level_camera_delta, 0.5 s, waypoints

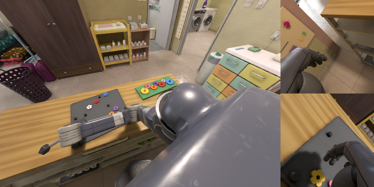R -343 565 199, 0 100 0, -64 0 77, 58, tips 15 10 124, 24 83 126, 6 83 125, -10 40 66, -21 40 59. L -493 545 -197, 0 100 0, 98 0 -18, 96, tips 15 12 123, 21 -106 124, 4 -106 125, -13 -107 122, -28 -104 102. Base. Head -50 48. Camera 1420, 0 74 67, 100 0 0

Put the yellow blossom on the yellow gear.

R501502501500500500499t500500500i500500500m500499500r500500499l500500500 L500500500 B500500500
